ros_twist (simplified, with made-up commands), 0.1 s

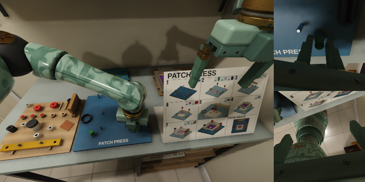R 375 -187 325, 0 -1 -100, 1 -100 1, 110. L 395 21 46, 0 0 -100, -12 -99 0, 24. Base. Camera 175 1 490, 71 1 -71, 2 -100 0

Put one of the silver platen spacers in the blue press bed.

right_twist: {linear: {x: 0.000, y: 0.000, z: 0.000}, angular: {x: 0.00, y: 0.00, z: 0.00}}
right_gripper: {position: 0.110}
left_twist: {linear: {x: 0.003, y: 0.015, z: 0.131}, angular: {x: 0.00, y: 0.00, z: 0.00}}
left_gripper: {position: 0.024}
cmd_vel: {linear: {x: 0.000, y: 0.000}, angular: {z: 0.00}}
